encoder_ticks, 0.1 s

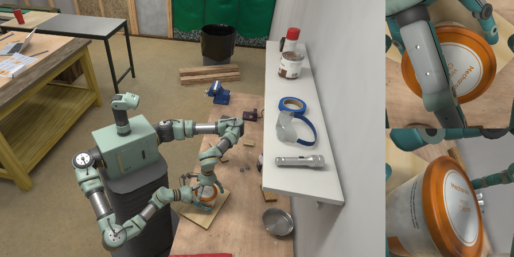R joints 70 6 -100 117 10 -47 147, 369 264 90, 27 93 -25, 86 -12 49, 142, tips 0 -82 147, 71 41 147, -71 41 147. L joints 102 58 -93 131 135 -111 104, 370 260 112, 0 0 -100, -100 8 0, 142, tips 0 82 147, 71 -41 147, -71 -41 147. Torso joints 353. Camera 995 -237 1213, -63 42 -65, 54 84 1
2847,2114,912,3376,2160,1508,3722,142,0,-82,147,71,41,147,-71,41,147,3209,2713,985,3535,3586,780,3227,142,0,82,147,71,-41,147,-71,-41,147,353

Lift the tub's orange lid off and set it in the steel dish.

2847,2114,912,3376,2160,1508,3722,135,0,-70,150,71,41,147,-58,33,151,3208,2713,986,3536,3586,781,3227,142,0,82,147,71,-41,147,-71,-41,147,353
